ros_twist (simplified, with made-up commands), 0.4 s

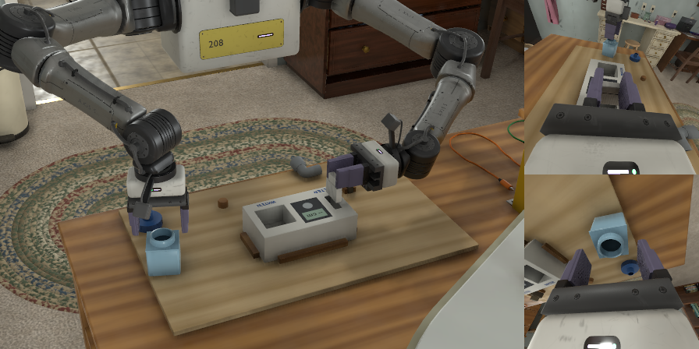R 570 -345 108, 0 0 -100, -30 -95 0, 74. L 580 -2 133, 0 -100 0, -100 0 0, 27. Base. Camera 1638 -592 883, -78 32 -53, 38 92 0

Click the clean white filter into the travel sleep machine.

right_twist: {linear: {x: 0.000, y: 0.000, z: 0.000}, angular: {x: 0.00, y: 0.00, z: 0.00}}
right_gripper: {position: 0.074}
left_twist: {linear: {x: 0.000, y: 0.000, z: -0.005}, angular: {x: 0.00, y: 0.00, z: 0.00}}
left_gripper: {position: 0.000}
cmd_vel: {linear: {x: 0.000, y: 0.000}, angular: {z: 0.000}}
